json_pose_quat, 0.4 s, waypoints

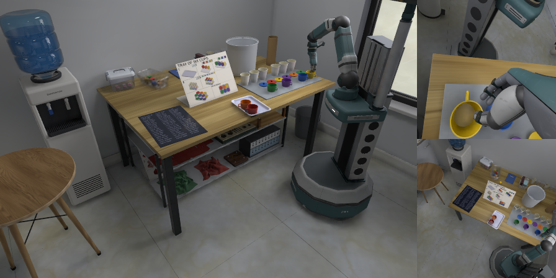R 96 -498 845, -11 -42 -90, 11 90 -43, 24, tips 15 28 124, 21 66 125, 4 66 125. Base. Camera 919 1623 1678, 0 -83 -56, -100 3 -4
{"arm": {"position": [0.096, -0.498, 0.845], "rotation": [0.042, -0.064, -0.973, 0.218], "gripper": 0.024, "thumb": [0.015, 0.028, 0.124], "index": [0.021, 0.066, 0.125], "middle": [0.004, 0.066, 0.125]}, "base": [0.000, 0.000, 0.000]}

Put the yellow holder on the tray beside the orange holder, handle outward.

{"arm": {"position": [0.096, -0.496, 0.805], "rotation": [0.041, -0.064, -0.973, 0.217], "gripper": 0.018, "thumb": [0.015, 0.029, 0.124], "index": [0.020, 0.066, 0.125], "middle": [0.004, 0.065, 0.125]}}
